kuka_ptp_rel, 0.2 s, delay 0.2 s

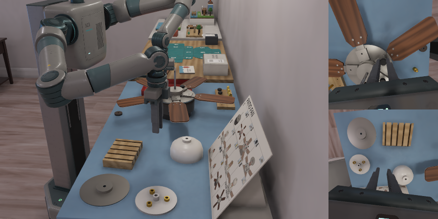R joints 68 55 -59 98 -101 104 -144, 604 -401 198, 0 0 -100, -3 100 0, 28. L joints 106 20 -122 126 -93 60 27, 446 64 139, 0 0 -100, -97 -25 0, 21. Torso joints 715. Base. Camera 994 -1383 771, -31 85 -43, 94 34 -1

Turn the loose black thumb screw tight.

R: PTP_REL {A1 0.10, A2 0.01, A3 0.04, A4 -0.01, A5 0.08, A6 0.11, A7 -0.01}
L: PTP_REL {A1 0.48, A2 -0.49, A3 -0.30, A4 -0.05, A5 0.43, A6 -0.10, A7 -24.64}
L: GRIP(0.0)
SET_torso({t1 -1.3})
